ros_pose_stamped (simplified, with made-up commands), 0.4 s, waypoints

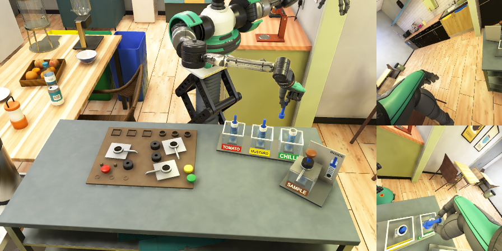R 560 -141 262, -2 -3 -100, 6 100 -3, 2, tips 15 33 124, 16 55 125, 7 45 62, -10 42 56, -22 41 51. L 381 399 464, 0 0 -100, -100 0 0, 96, tips 15 12 123, 21 -106 124, 4 -106 125, -13 -107 122, -28 -104 102. Base. Camera 1083 -1080 985, -59 49 -64, 65 76 -1
right_pose: {position: {x: 0.5597, y: -0.1415, z: 0.2624}, orientation: {x: -0.030, y: -0.999, z: 0.015, w: 0.007}}
right_gripper: {position: 0.0020}
right_thumb: {thumb_x: 0.0151, thumb_y: 0.0333, thumb_z: 0.1238}
right_index: {index_x: 0.0164, index_y: 0.0552, index_z: 0.1254}
right_middle: {middle_x: 0.0068, middle_y: 0.0453, middle_z: 0.0624}
right_ring: {ring_x: -0.0099, ring_y: 0.0423, ring_z: 0.0560}
right_little: {little_x: -0.0216, little_y: 0.0409, little_z: 0.0511}
left_pose: {position: {x: 0.3807, y: 0.3995, z: 0.4642}, orientation: {x: 0.707, y: -0.707, z: -0.001, w: 0.000}}
left_gripper: {position: 0.0960}
left_thumb: {thumb_x: 0.0151, thumb_y: 0.0120, thumb_z: 0.1231}
left_index: {index_x: 0.0211, index_y: -0.1057, index_z: 0.1242}
left_middle: {middle_x: 0.0040, middle_y: -0.1062, middle_z: 0.1253}
left_ring: {ring_x: -0.0125, ring_y: -0.1069, ring_z: 0.1216}
left_little: {little_x: -0.0281, little_y: -0.1044, little_z: 0.1022}
base: {forward: 0.0000, left: 0.0000, turn_left: 0.000}

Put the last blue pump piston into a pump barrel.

right_pose: {position: {x: 0.6046, y: -0.0993, z: 0.2130}, orientation: {x: -0.034, y: -0.999, z: 0.018, w: -0.002}}
right_gripper: {position: 0.0000}
right_thumb: {thumb_x: 0.0159, thumb_y: 0.0440, thumb_z: 0.1205}
right_index: {index_x: 0.0182, index_y: 0.0440, index_z: 0.1213}
right_middle: {middle_x: 0.0068, middle_y: 0.0453, middle_z: 0.0622}
right_ring: {ring_x: -0.0104, ring_y: 0.0418, ring_z: 0.0562}
right_little: {little_x: -0.0212, little_y: 0.0409, little_z: 0.0510}
left_pose: {position: {x: 0.3808, y: 0.3996, z: 0.4643}, orientation: {x: 0.707, y: -0.707, z: 0.000, w: 0.001}}
